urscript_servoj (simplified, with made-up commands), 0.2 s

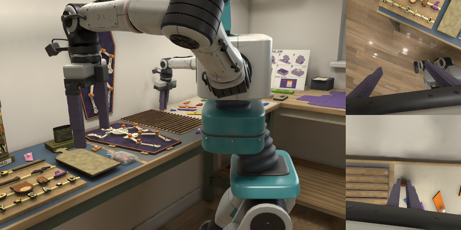R joints 60 69 -54 37 77 -75 2, 441 -743 16, 16 -12 -98, -60 -80 0, 15. L joints -13 117 27 114 119 -90 34, 360 362 237, 0 0 -100, 0 -100 0, 128. Torso joints 323. Base. Camera 31 1057 478, 19 -95 -27, -98 -18 -4
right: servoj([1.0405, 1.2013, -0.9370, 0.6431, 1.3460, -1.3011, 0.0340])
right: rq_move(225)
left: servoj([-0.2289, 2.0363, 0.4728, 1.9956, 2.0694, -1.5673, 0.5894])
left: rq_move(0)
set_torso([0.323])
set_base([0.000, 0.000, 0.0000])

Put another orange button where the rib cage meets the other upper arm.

right: servoj([1.0586, 1.2141, -0.9339, 0.6634, 1.3356, -1.3256, 0.0427])
right: rq_move(255)
left: servoj([-0.2280, 2.0352, 0.4723, 1.9961, 2.0688, -1.5677, 0.5893])
set_base([0.000, 0.000, -0.0003])
